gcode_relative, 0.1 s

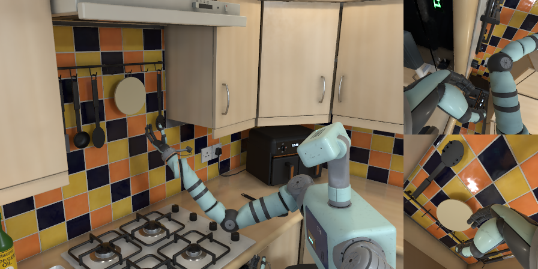R 640 -421 1372, 22 -5 97, 76 -62 -20, 44, tips 12 11 104, 18 68 105, 4 68 105. L 252 -122 951, -32 -58 74, -29 81 51, 44, tips 12 -11 104, 18 -67 105, 3 -67 105. Camera 505 944 1707, -4 -96 -26, -100 4 0

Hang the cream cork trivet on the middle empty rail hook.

M2
